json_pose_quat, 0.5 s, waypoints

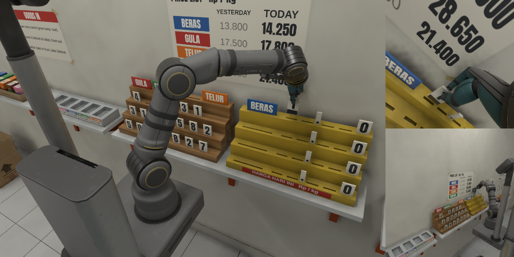R 494 -283 1107, 7 0 -100, 99 -8 7, 0, tips 13 30 104, 14 45 105, 5 37 60. Base. Camera -345 -439 1585, 68 46 -57, 51 -86 -9
{"arm": {"position": [0.494, -0.283, 1.107], "rotation": [0.026, 0.733, 0.679, 0.026], "gripper": 0.000, "thumb": [0.013, 0.030, 0.104], "index": [0.014, 0.045, 0.105], "middle": [0.005, 0.037, 0.060]}, "base": [0.000, 0.000, 0.000]}

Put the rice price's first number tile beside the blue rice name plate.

{"arm": {"position": [0.497, -0.283, 1.087], "rotation": [0.033, 0.717, 0.696, 0.031], "thumb": [0.013, 0.033, 0.104], "index": [0.014, 0.043, 0.105]}}
